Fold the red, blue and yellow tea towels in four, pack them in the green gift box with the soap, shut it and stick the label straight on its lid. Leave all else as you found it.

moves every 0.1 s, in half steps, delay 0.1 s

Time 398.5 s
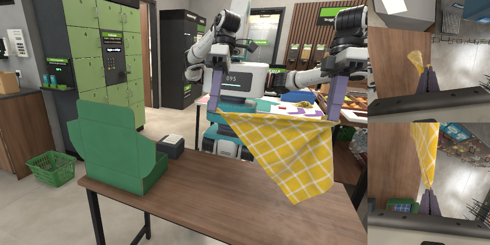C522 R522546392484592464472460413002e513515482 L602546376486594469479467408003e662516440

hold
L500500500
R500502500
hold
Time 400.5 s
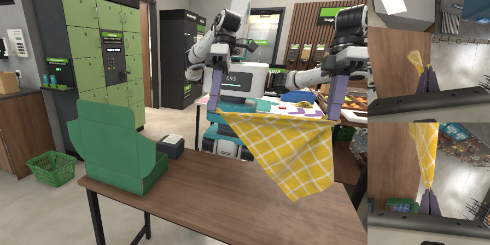C522 R522546392484592463472460413002e514515482 L602546376486594469479466408003e662516440

hold
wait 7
R500522516502502499500 L503522513502498499500
R499544531503502498500e418530498 L505544529504494499500
R496554536505502496500e421530503 L503552536506494498500
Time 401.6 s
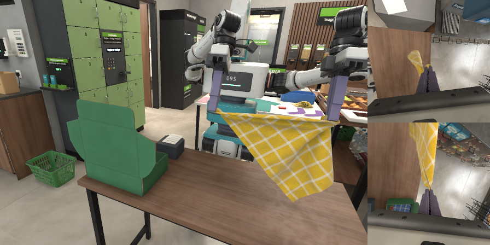C522 R522549394484592464471460413002e504519482 L602549378487594470480467408003e664518441

R498554540508504497500e441532506 L503552536506496498500
R501548537509504495500 L506550536507496499500
R502542534509502495500 L506546536509496498500
R500542536508502497500 L504544538508496497500
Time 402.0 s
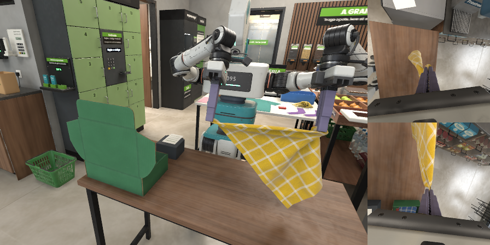C522 R522559401486593467469465412002e496524482 L602559385488596473482471406003e668522442

R500542536508504497500 L503542536506496498500e517510509
R502540534509504495500 L503542536506496498500
R502540534509502495500 L506542536506496498500
R502540534508502497500 L504544538506496498500
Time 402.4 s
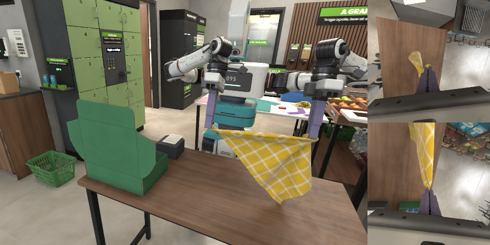C522 R523568408488595473466470411002e489530483 L603568393490597477485476404003e672525444

R500538533508504497500 L504544538506496498500
R502534534508504497500 L504542538508498497500
R502530534508502497500 L504540538508500497500
R502528534508502497500 L504540538506500498500
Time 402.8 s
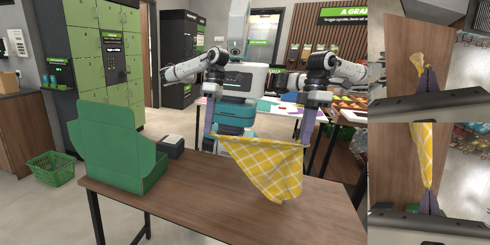C522 R523576415491597478464476410002e484536485 L603577401492598481486480403003e675528445

R502528534508502497500 L505540539506500498500
R502528534506502498500 L505540539508500497500
R500528536507502499500e482512509 L504540540508500497500
R502528534509502498500e478502514 L502540539508500497500
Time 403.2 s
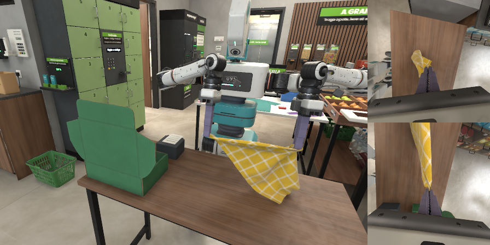C522 R524583424493598483463481409002e479541487 L604587410494599486486485402003e678531447

R502528534508504497500e477498513 L505540539e505508506
R502528534506504498500e479506512 L505540539506500495500
R502524534506502498500 L504536540508498497500e504504502
R502528534508500497500 L505542542508500497500
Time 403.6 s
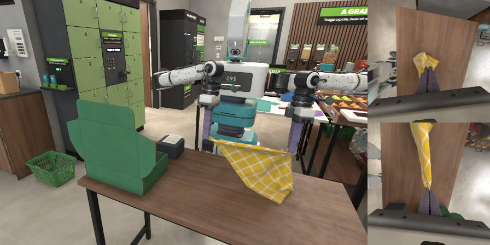C522 R524589431494599487461486409002e475542489 L604595419496599490485490402003e679532448

R502526534509500495500e485512510 L505542542506500498500
R502520534509502498500 L505540542505500496500
R502520534509502498500e484504512 L503540543505500496500
R500522533508500497500e481494512 L503540543506500498500
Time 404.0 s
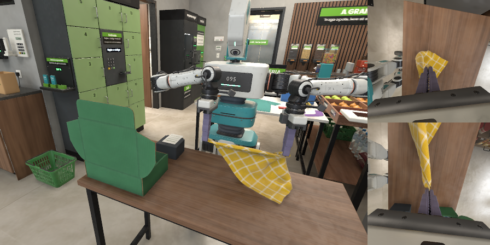C522 R525594438496600493460492409002e471544492 L605604428498600494485494401003e680536448

R502524534509500495500e483500514 L505542542506500498500e504510502
R502522534509500495500 L506542543508500497500
R502520532509500498500 L504538540
R500514520 L504524528503500498500
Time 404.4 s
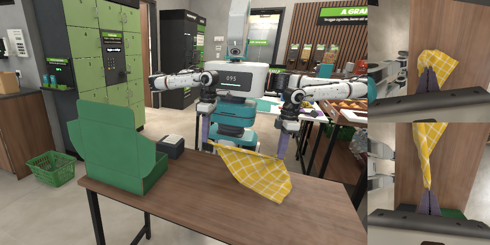C522 R525599446500600498460498408002e468546494 L606613437499600499485499401003e680538448

hold
R498500501
hold
hold
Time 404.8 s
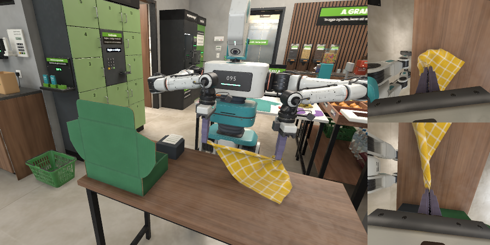C522 R525600447500600500460500408002e468546494 L606615439499600499485499401003e680538448

hold
hold
hold
L505526509502502499500
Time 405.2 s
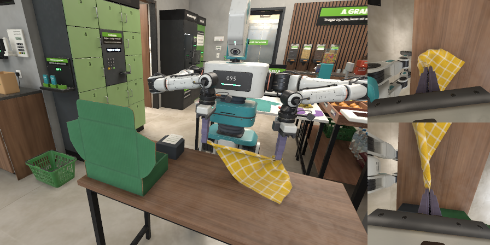C522 R525600447500600500460500408002e468546494 L606615439499600499485499401003e680538448

L508550517502506499500
L509558518500506497500
L509554518502506499527
L507536515502504499500
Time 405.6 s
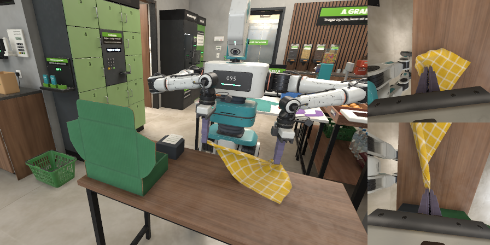C522 R525600447500600500460500408002e468546494 L607625442500600500482500402003e680542448

L507516509500502497537
L507500502
L500488497
L499488496
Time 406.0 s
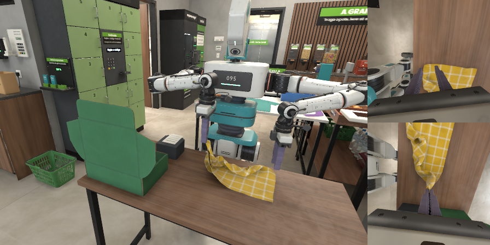C522 R525600447499600500460500408002e468546494 L608627443500600500480500402040e680542448

hold
L500500500
hold
hold
hold
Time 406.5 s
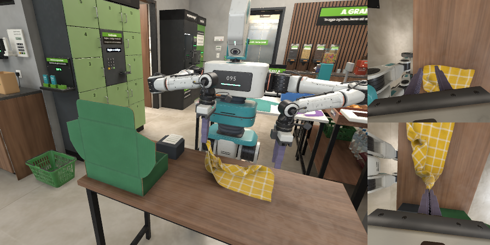C522 R525600447499600500460500408002e468546494 L608626443501600500480501402040e680542448

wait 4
L497478490500504500500
L495458481500510500500
L494450477500512500500
L493454475500512500500
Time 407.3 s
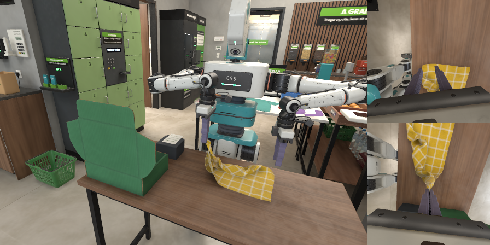C522 R525600447499600500460500408002e468546494 L607620440501600500475501403040e680541448

L487470457498516501500e487482490
L480488439500522500500
L480496432500526500500
L480496432500526500500
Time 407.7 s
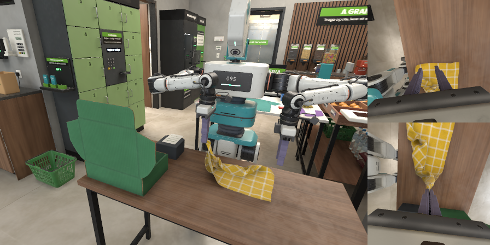C522 R525600447499600500460500408002e468546494 L603614428500600500459501409040e676537444

L480496432500526500500
L478500433498526501500
L478514439498522501500
L481530446498520501500
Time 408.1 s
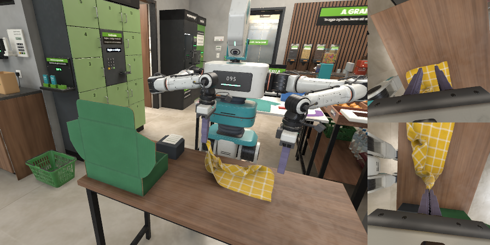C522 R525600447499600500460500408002e468546494 L598615413500600501443501418040e668537439

L483538450497520500500e467502480
L482538451497520500500e464502480
L481536449498518501500e465510482
L483536452500518500500e466516483
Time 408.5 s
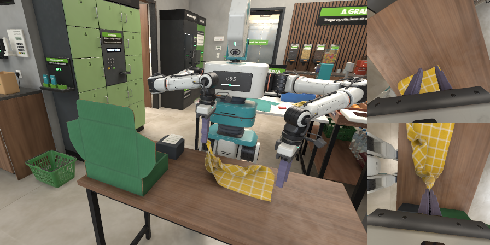C522 R525600447499600500460500408002e468547494 L594624402500600501431500428040e660539434

L489522470
hold
L500498500498500501500
hold
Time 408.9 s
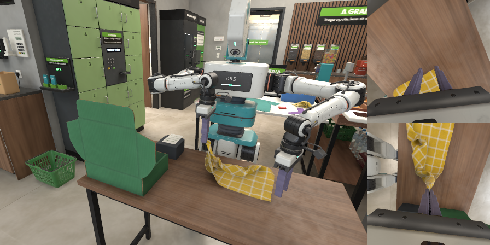C522 R525600447499600500460500408002e468546494 L593626398500600501428501431040e657540433

L497502500498498501500
L490508503498490501500
L481516508500480500500
L476520508500474500500
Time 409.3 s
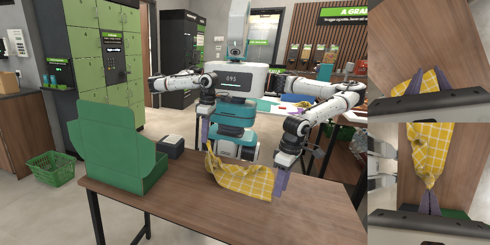C522 R525600447499600500460500408002e468546494 L592627399500600500431500427040e657541433

L476520508500474500500
R500500500499500498500 L476518508498474501500
L477520506498476501500
L484530505500482500500
